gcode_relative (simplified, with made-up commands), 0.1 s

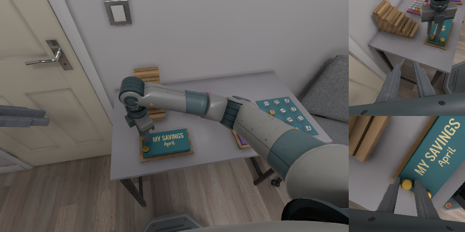R 500 48 48, 0 0 -100, -91 -42 0, 32. L 501 333 244, 35 -61 -71, -87 -50 0, 30. Base. Head -10 53. Camera 128 -10 658, 60 -11 -80, -17 -98 0

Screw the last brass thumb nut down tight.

T1 G91 G1 X0.6 Y-0.4 Z-0.3 A-0.1 B0.0 C10.3 S35.7
